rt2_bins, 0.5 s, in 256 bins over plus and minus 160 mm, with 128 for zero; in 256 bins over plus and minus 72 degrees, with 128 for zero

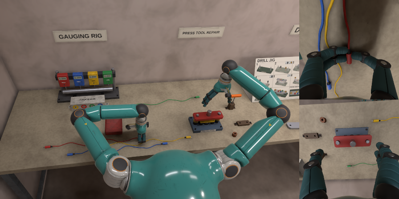R 417 -336 1064, -1 0 -100, 1 100 0, 126, tips 0 -75 146, 12 74 147, -12 74 147. L 388 89 850, 0 0 -100, 100 -1 0, 7, tips 0 13 128, 12 -10 130, -12 -12 130. Base. Camera -371 227 1923, 70 -16 -70, -17 -98 5

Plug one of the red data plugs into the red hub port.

0 128 128 128 128 128 128 0 128 128 128 128 128 128 128 128 128 131 134 148 128 128 132 255 128 117 120 128 137 122 128 138 122 128 128 128
